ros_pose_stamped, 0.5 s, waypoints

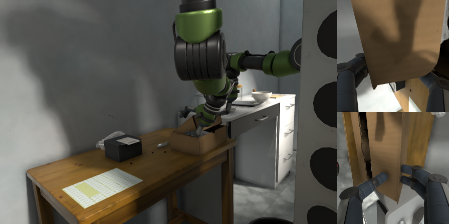R 541 -159 156, 52 31 -80, 68 41 60, 22, tips 0 -18 142, 12 22 145, -12 21 144. L 522 -5 126, 87 25 -43, -45 2 -89, 58, tips 0 38 145, 12 -36 147, -12 -38 147. Base. Camera -295 456 351, 89 -42 -18, -43 -90 -6
right_pose: {position: {x: 0.5409, y: -0.1591, z: 0.1563}, orientation: {x: 0.468, y: 0.824, z: 0.278, w: 0.156}}
right_gripper: {position: 0.0225}
right_thumb: {thumb_x: 0.0000, thumb_y: -0.0182, thumb_z: 0.1415}
right_index: {index_x: 0.0115, index_y: 0.0222, index_z: 0.1446}
right_middle: {middle_x: -0.0115, middle_y: 0.0206, middle_z: 0.1440}
left_pose: {position: {x: 0.5216, y: -0.0046, z: 0.1264}, orientation: {x: -0.637, y: 0.559, z: -0.289, w: 0.446}}
left_gripper: {position: 0.0582}
left_thumb: {thumb_x: 0.0000, thumb_y: 0.0382, thumb_z: 0.1451}
left_index: {index_x: 0.0115, index_y: -0.0364, index_z: 0.1468}
left_middle: {middle_x: -0.0115, middle_y: -0.0379, middle_z: 0.1467}
base: {forward: 0.0000, left: 0.0000, turn_left: 0.000}

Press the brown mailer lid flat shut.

right_pose: {position: {x: 0.5291, y: -0.1635, z: 0.1211}, orientation: {x: 0.438, y: 0.766, z: 0.409, w: 0.234}}
right_gripper: {position: 0.0239}
right_thumb: {thumb_x: 0.0000, thumb_y: -0.0207, thumb_z: 0.1437}
right_index: {index_x: 0.0115, index_y: 0.0195, index_z: 0.1451}
right_middle: {middle_x: -0.0115, middle_y: 0.0201, middle_z: 0.1451}
left_pose: {position: {x: 0.5213, y: -0.0030, z: 0.1237}, orientation: {x: -0.638, y: 0.559, z: -0.286, w: 0.445}}
left_gripper: {position: 0.0674}
left_thumb: {thumb_x: 0.0000, thumb_y: 0.0468, thumb_z: 0.1460}
left_index: {index_x: 0.0115, index_y: -0.0375, index_z: 0.1468}
left_middle: {middle_x: -0.0115, middle_y: -0.0377, middle_z: 0.1467}
base: {forward: 0.0000, left: -0.0001, turn_left: 0.000}
